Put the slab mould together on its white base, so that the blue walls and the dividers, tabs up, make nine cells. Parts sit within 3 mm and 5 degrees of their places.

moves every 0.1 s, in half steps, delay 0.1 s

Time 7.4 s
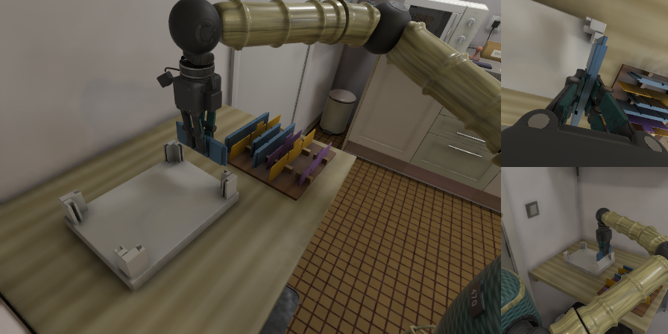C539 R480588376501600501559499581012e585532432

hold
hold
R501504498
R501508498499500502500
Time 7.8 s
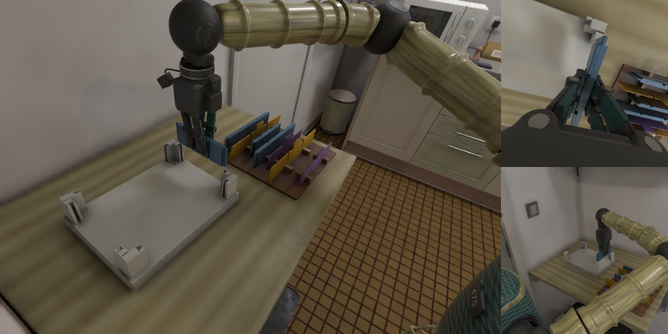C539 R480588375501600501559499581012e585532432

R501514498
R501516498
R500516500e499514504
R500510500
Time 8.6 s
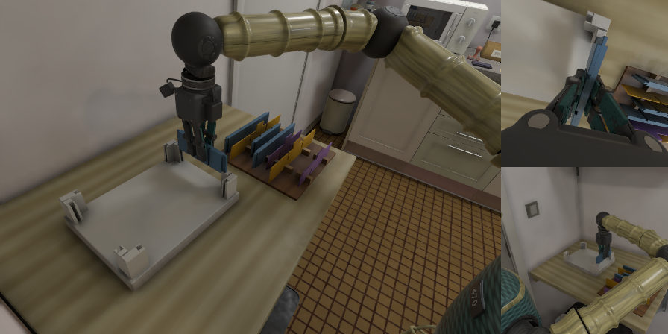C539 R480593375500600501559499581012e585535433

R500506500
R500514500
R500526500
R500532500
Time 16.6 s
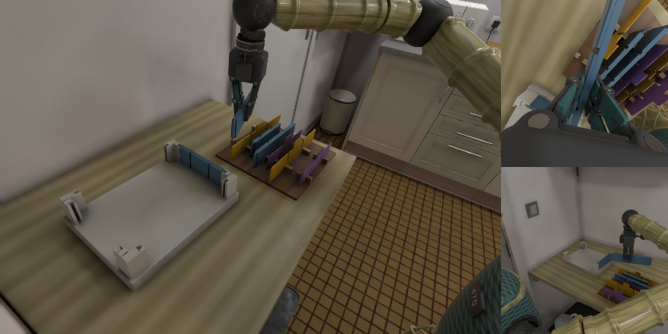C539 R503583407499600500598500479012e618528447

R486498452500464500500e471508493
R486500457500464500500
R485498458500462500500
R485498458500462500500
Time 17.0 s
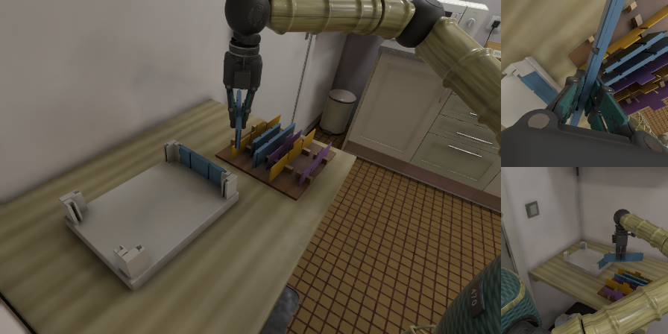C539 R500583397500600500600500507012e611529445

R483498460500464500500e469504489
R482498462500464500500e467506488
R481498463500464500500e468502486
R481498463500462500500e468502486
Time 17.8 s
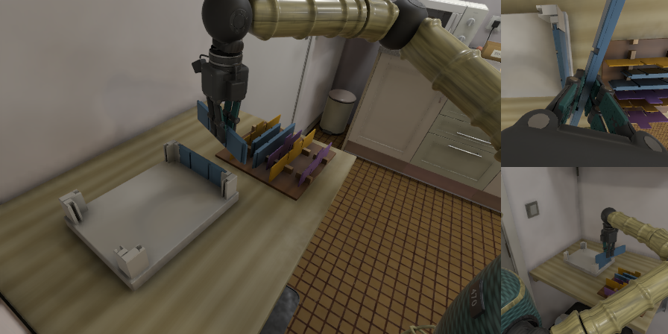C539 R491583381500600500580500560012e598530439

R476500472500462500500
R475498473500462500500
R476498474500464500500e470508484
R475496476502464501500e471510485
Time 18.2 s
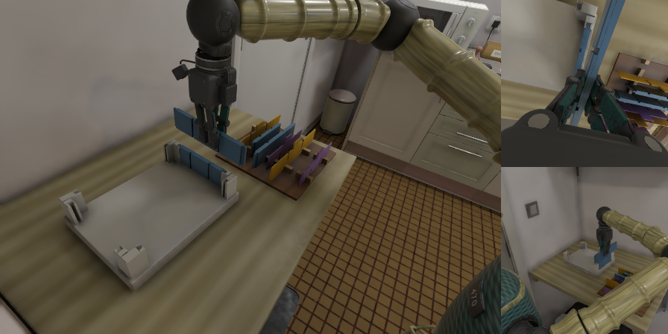C539 R486584375500600500559500580012e591530436

R473498479502462501500e472506484
R473498479500462500500e472506484
R473498479500464500500e472508484
R472498481500464500500
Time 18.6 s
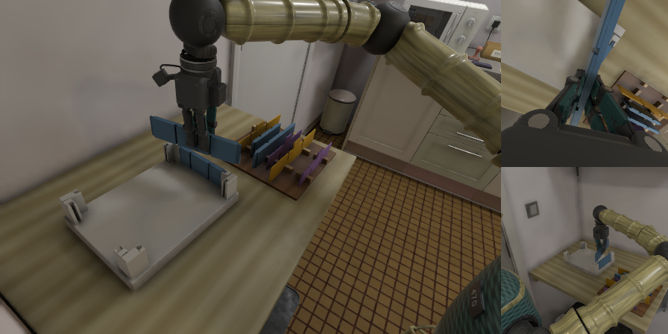C539 R480583371500600500534500594012e584532432

R471498485500464500500
R470498487500462500500
R470498487501462503500e473508482
R467498488501464503500e472516484
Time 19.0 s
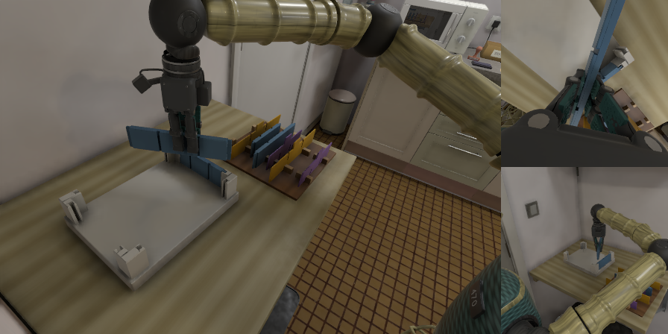C539 R474583367501600500506500600012e578533428

R468498490500464500500
R467498492500464500500
R467498492502464501500
R466498494502462501500e473512479
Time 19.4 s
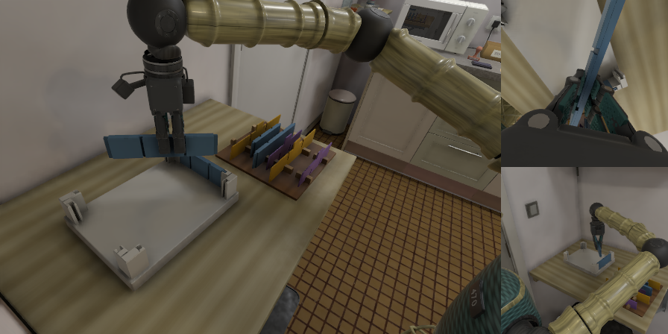C539 R466583366500600500478500598012e572535423

R465498495499462502500
R462500499499464502500
R462498499500464500500
R461496500502462501500
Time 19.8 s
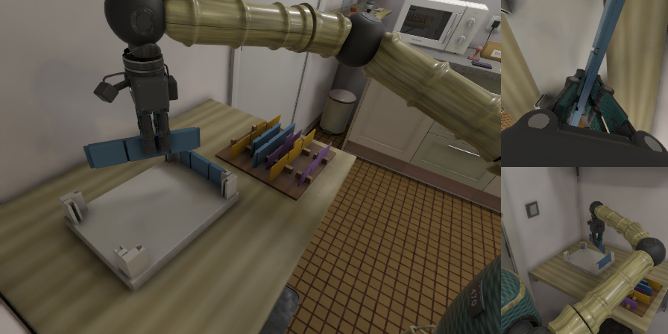C539 R458584365500600500451500587012e566537419

R460498502502462501500e475510476
R463498504502466501500e472516477
R463500504499468502500e478508478
R471506504499472502500e482508483
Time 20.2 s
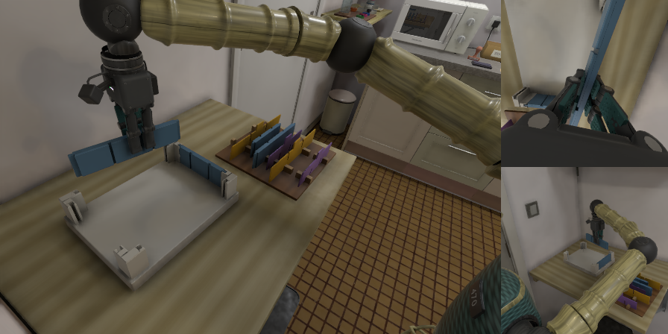C539 R449583366500600500429500570012e560539413

R479514503502480501500
R486518503502488501500
R494516501
R498508499499498502500
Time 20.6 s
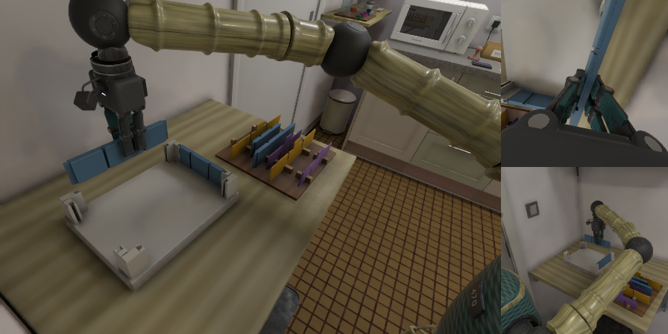C539 R445587367500600501420500560012e557541410

hold
hold
hold
R501502498
R501510498498500499500
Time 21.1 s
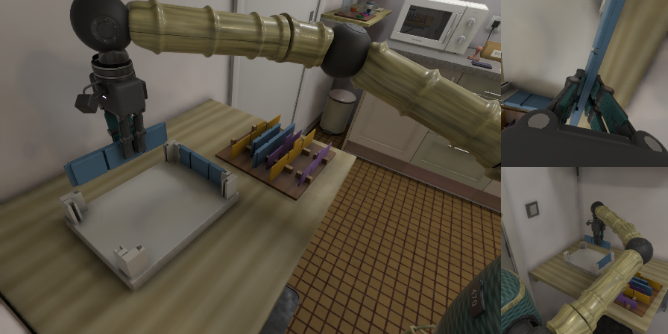C539 R445588366499600500420499559012e557542410

R500514500
R498514499
R501512498
R501510498
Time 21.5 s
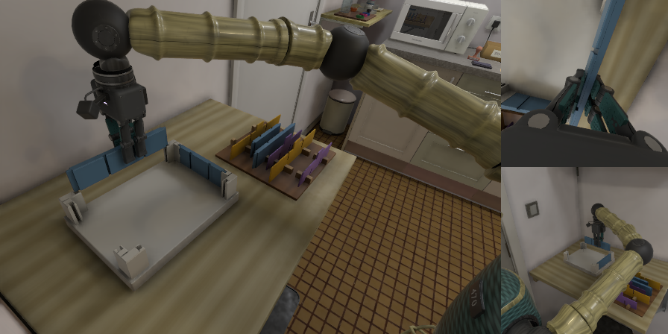C539 R445591366500600499420500559012e557543410

R500506500
hold
hold
hold
R500504500
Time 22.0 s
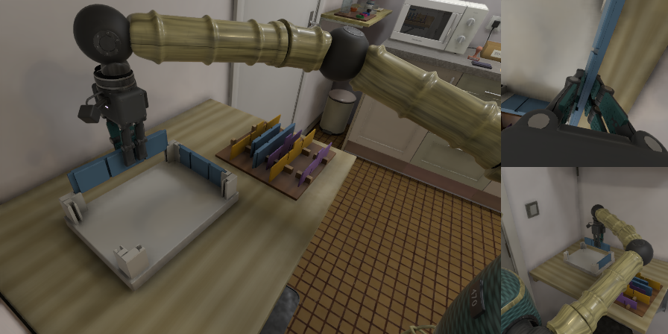C539 R445593366500600499420500559012e557544411

R500514500e501512503
R500526500e499520504
R500532500e501520506
R500532500e499518504
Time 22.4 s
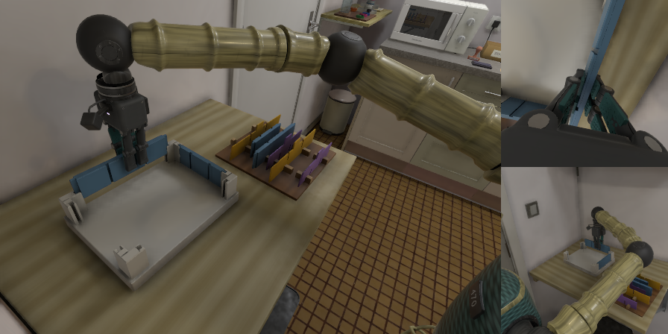C539 R445597366500600499419500559012e557546411

R501530498e498518503
R501524498
R500516500500500500510
R500504500500500500508
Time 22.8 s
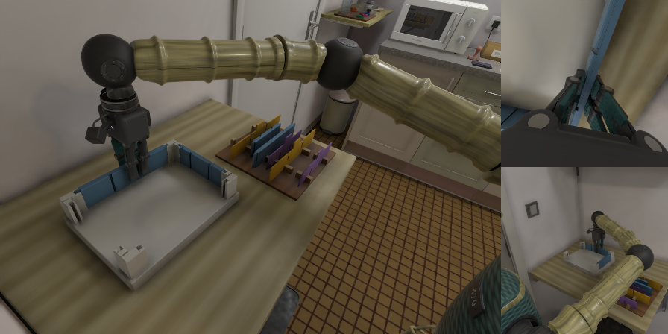C539 R445604366500600499420500559012e556550412

hold
hold
hold
hold
R501486498
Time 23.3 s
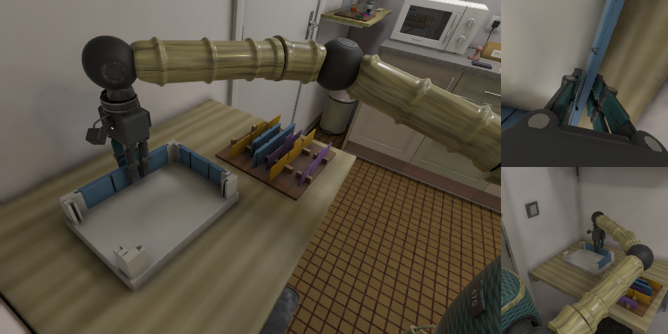C539 R445604366500600499420500559020e556550412

R501470498
R501448498e501478496
R504436501e505470496
R518444512e517472511
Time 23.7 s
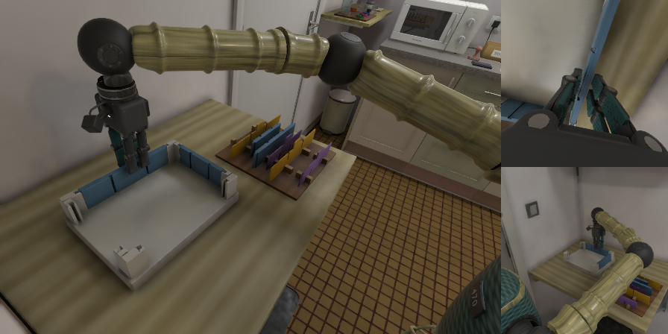C539 R445595366500600499420500559020e556547411

R537462525e532482531
R560482540e551492553
R578494552e570498568
R588498559500498500500e582498575
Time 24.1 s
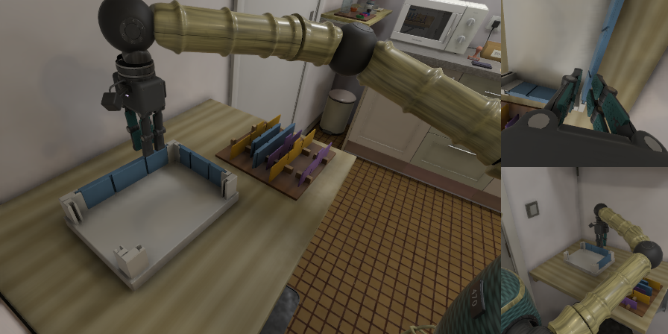C539 R455589373500600500420500560020e564542418

R591500561e585500571
R592500560e585506567
R592500560e590506563
R593500562e589508557
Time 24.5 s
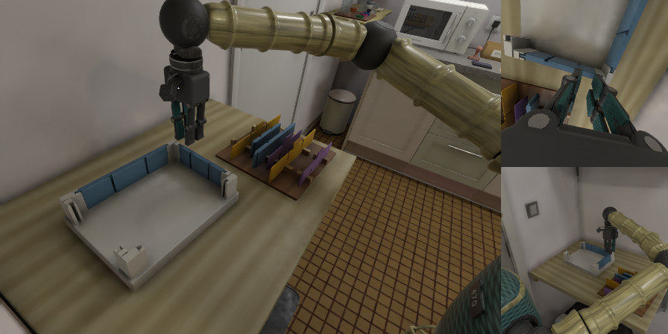C539 R475588386499600500419499559020e582543434

R594500561e594506554
R592502560e593508548
R592502560e594510544
R591502561e599508540
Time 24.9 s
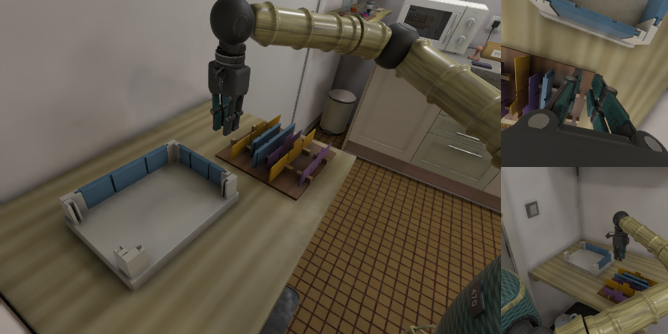C539 R495588399499600500419499559020e603544446

R591506561e599512535
R587516556e595518530
R578524550e587520525
R556520538e564516516
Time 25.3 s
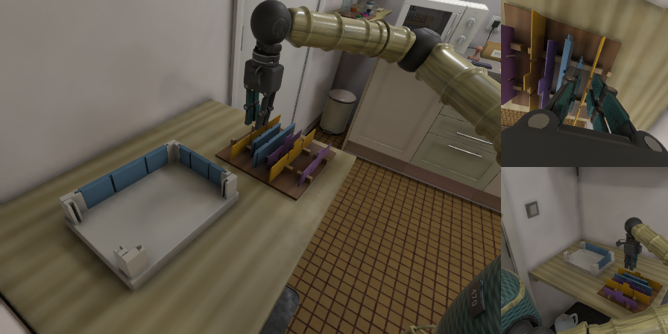C539 R515591412499600500419499559020e625547454

R535510523e538510508
R515502510
hold
hold
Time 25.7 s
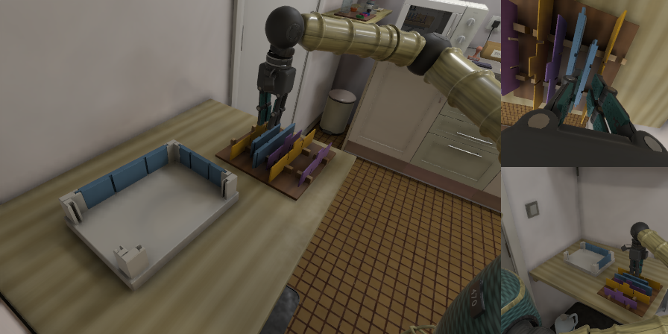C539 R522593417499600500419500559020e635549456

R501500498
R501502498
R499508497
R498518499
R498536499
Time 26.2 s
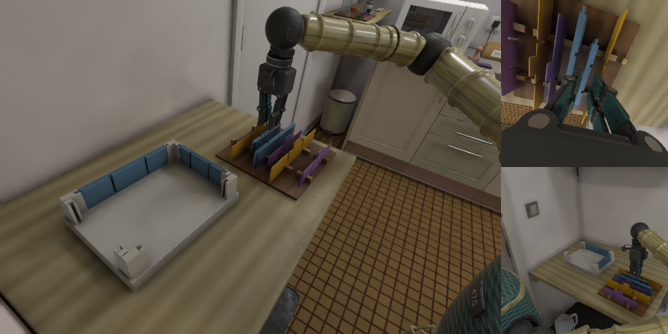C539 R522594417500600500419500559020e635550456

R498550499
R500550500e501524503
R500544500e501524503
R501532498
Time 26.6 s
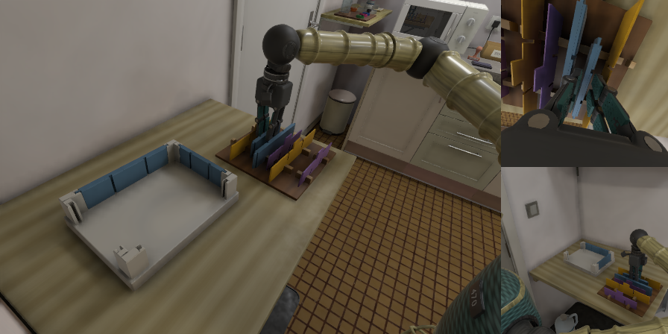C539 R521603417500600500419500559020e635553456

R501520498
R499510497
hold
hold
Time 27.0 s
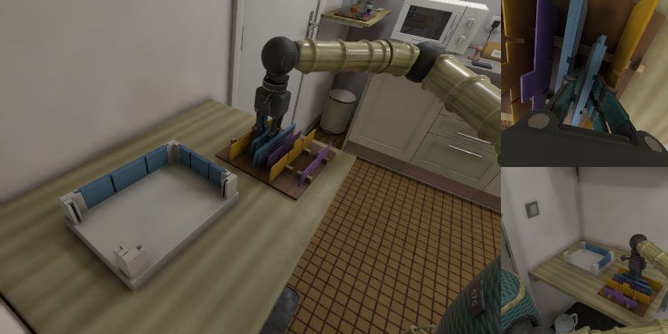C539 R522608417500600500419500559020e635555457

R500498500500498500487
hold
hold
hold
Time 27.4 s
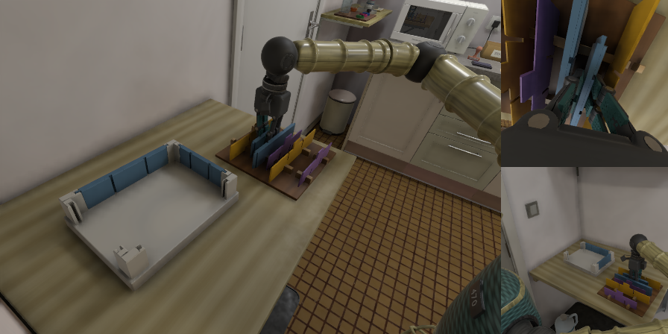C539 R521608417500600500419500558012e635555457

hold
hold
hold
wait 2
R501486498
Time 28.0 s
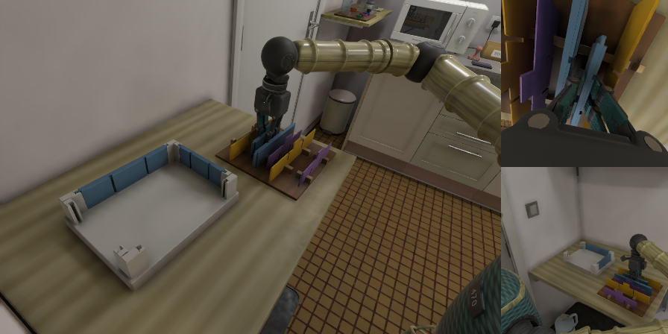C539 R522608417500600500419500558012e635555457

R501472498
R499450497e497486498
R499430497e495480497
R498416499e496466495
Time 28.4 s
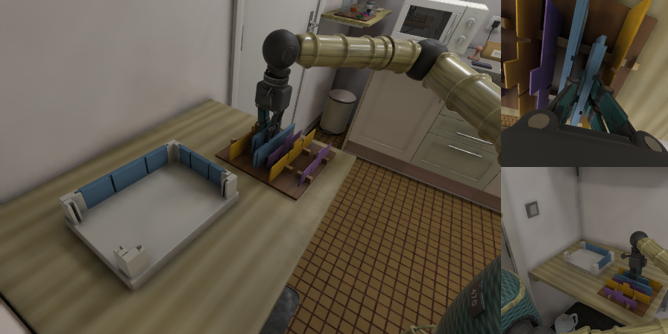C539 R522603417500600500419500558012e635553457

R496416495500502500500e490464493
R487432484500508500500e481470492
R477458470501514498500e466476489
R461480454501522498500e445480485
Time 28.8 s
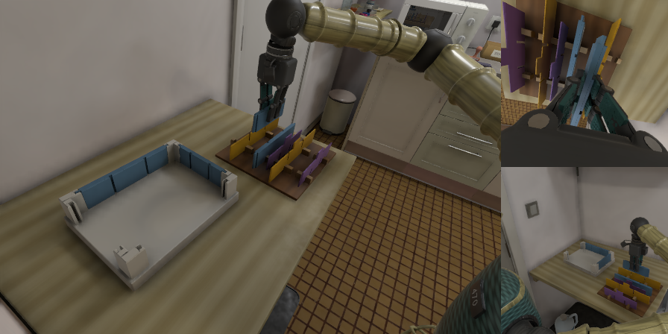C539 R520586416499600499420500560012e633546455

R447492438500530500500e433482481
R441498427500534500500e425480476
R437500422500536500500e418484471
R433498421500538500500e416484468
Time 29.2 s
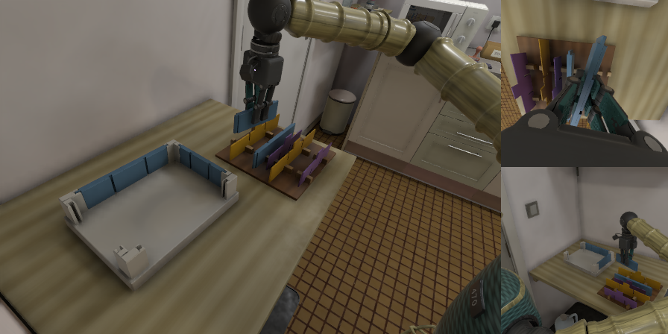C539 R510583403501600500435501576012e619542451

R433498421499538502500e418484464
R434498419501538503500e419484460
R435498420501538503500e421482456
R434498419499538502500e421482452
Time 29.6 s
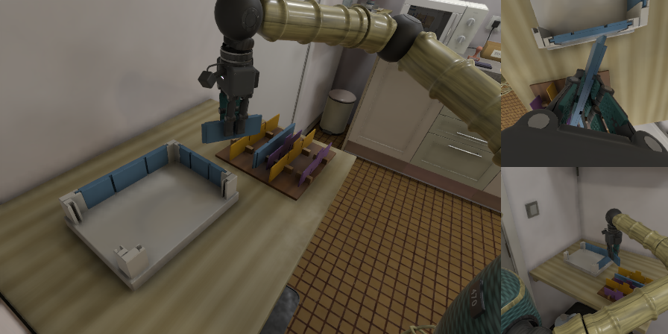C539 R495583386500600500459500591012e600538443

R435500420500538500500e421486449
R435500420500538500500e423486446
R434498419499538502500e426482441
R434498422501538503500e429484438
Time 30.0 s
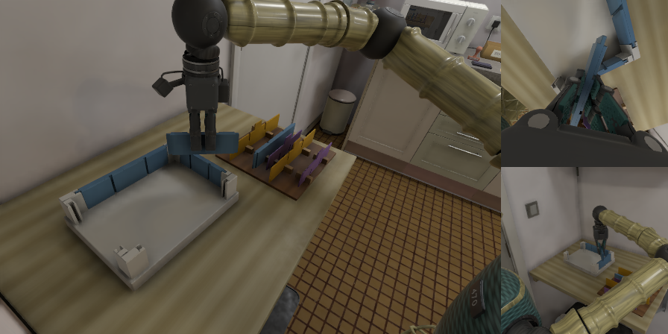C539 R480583368501600500488500599012e582535431

R434498422501538503500e430490436
R434498422499536502500e431494434
R435500420499536502500e433490428
R435500420499538502500e435492425
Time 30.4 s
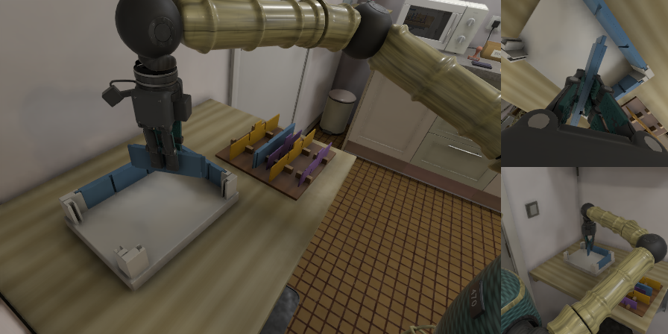C539 R466583351500600499517501599012e566532417

R434498422501538503500e439494423
R435498425501536503500e443494420
R440500428499534502500e447496421
R451506440499528502500e459504436
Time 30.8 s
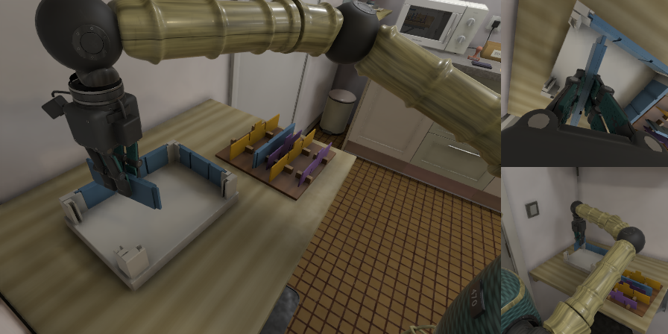C539 R451584333500600499544501590012e552531399

R464514457501522503500
R480518477501514503500
R491516492
R498510499
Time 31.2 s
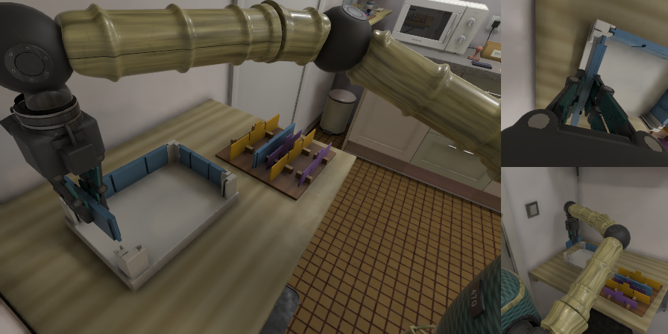C539 R443586323499600500559501581012e545531388

R500502500
hold
hold
hold
hold
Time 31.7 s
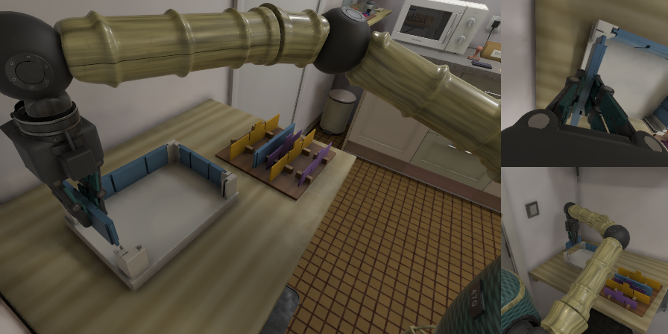C539 R442588323499600499559501581012e545532388

hold
R502500501
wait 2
R500498500
hold
R500500500
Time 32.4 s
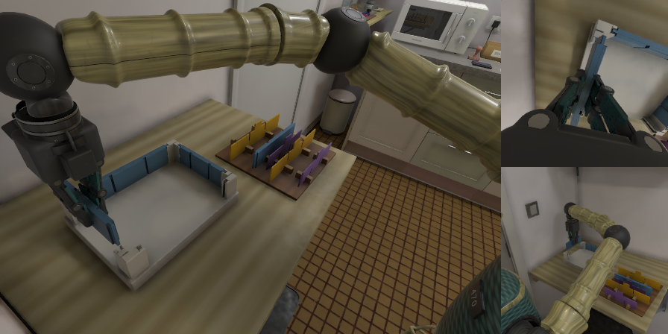C539 R443588323499600499559501581012e545532388

R500506500499500497500
R500512500
R500514500500500500500
R500514500
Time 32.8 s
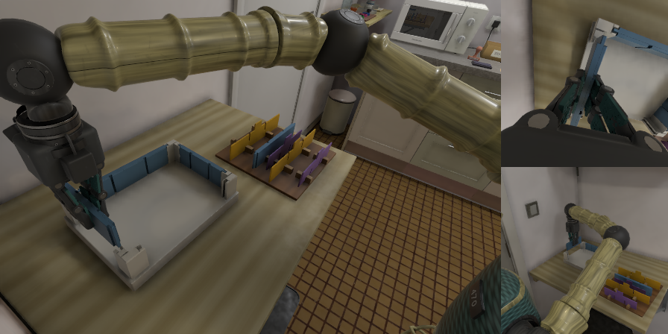C539 R442590323500600499559501581012e544533388

R501512498e498512503
R501508498
hold
hold
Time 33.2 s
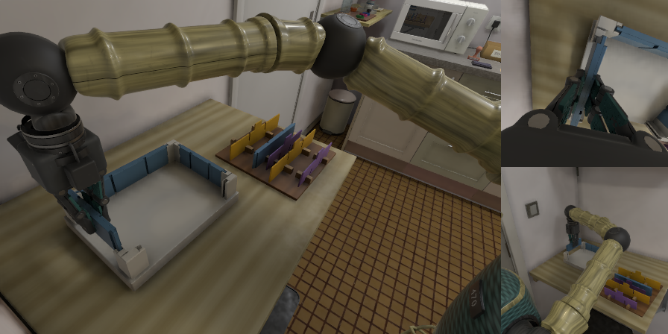C539 R442593323500600499559501581012e544535388

hold
hold
R500506500
R500514500
R500524500
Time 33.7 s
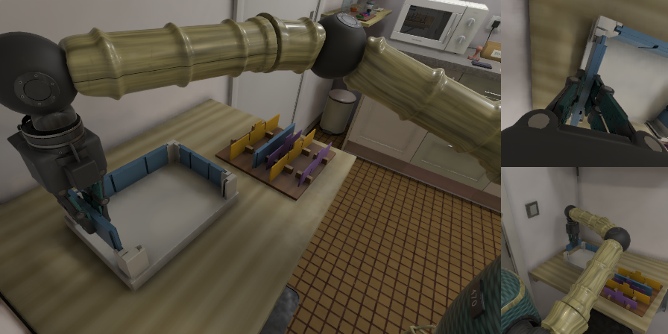C539 R443593323500600499559501581012e544535389

R500532500
R500536500e498522506
R500532500e498522506
R500522500
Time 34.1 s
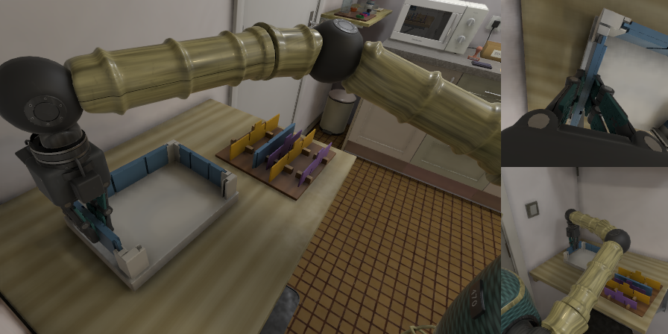C539 R442600323500600499559501581012e544538389

R500512500500500500510
R501506498500500500508
hold
hold
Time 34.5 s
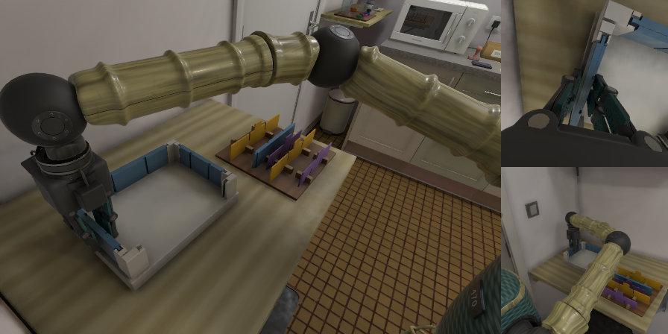C539 R442603323500600499559501581022e543540389

hold
hold
R500486500
R500468500
R502446501e506478499
